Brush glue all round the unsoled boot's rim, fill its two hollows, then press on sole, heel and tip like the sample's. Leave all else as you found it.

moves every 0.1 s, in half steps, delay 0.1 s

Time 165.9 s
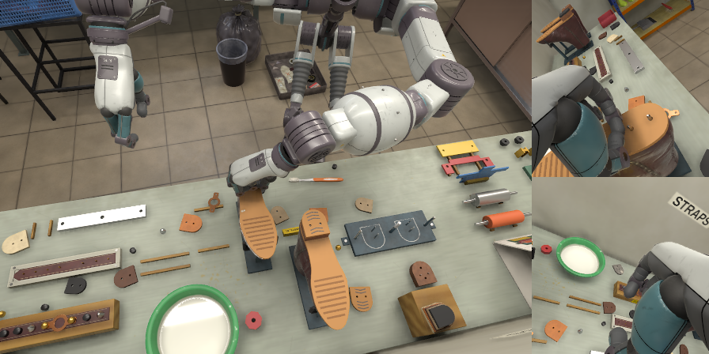C559 R438632359500600500493500400030t524524633i524593635m509554592e418626485 L497680348499600501598501522000t524451631i530437632m509444579e619646406

hold
L499528496t501497499i499503500m500501502
L499516496t501507502i498492502m500502508
L498496494t500514503i497483503m500500510
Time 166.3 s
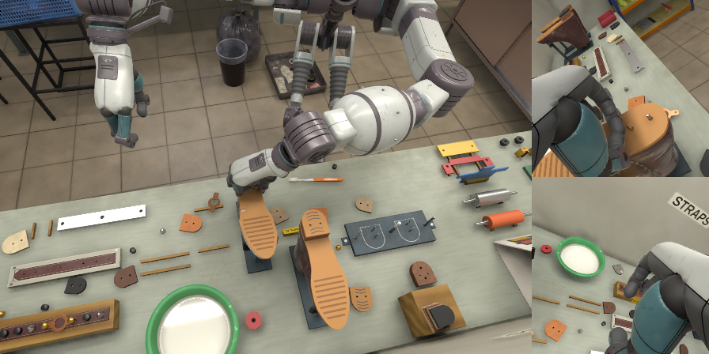C559 R438632359500600500493500400030t524524633i524593635m509554592e418626485 L497680348499600501598501521000t524451631i530437632m509444579e619646406

L498472494497500497500t500515504i497483503m500500508
L496452495t500514503i497481502m500500507
L499440498t500505500i498492501e485464505
L500450500i499497500e488464505
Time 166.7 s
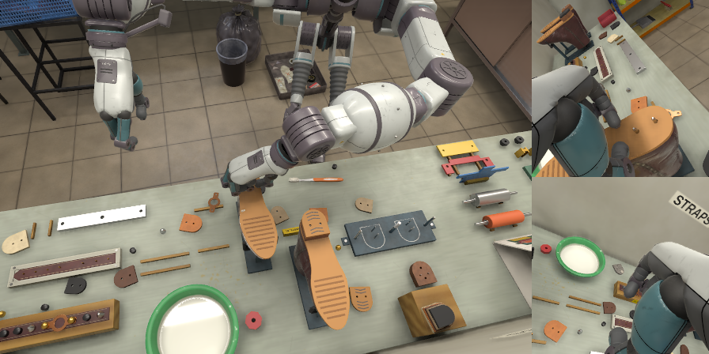C559 R437633357500600500493500400030t524524633i524593635m509554592e418626485 L497675347500600500598499521014t524466634i526419635m509445590e617643407

L499464498i500502500e490478503
L499484498e493490501
L499498498
hold
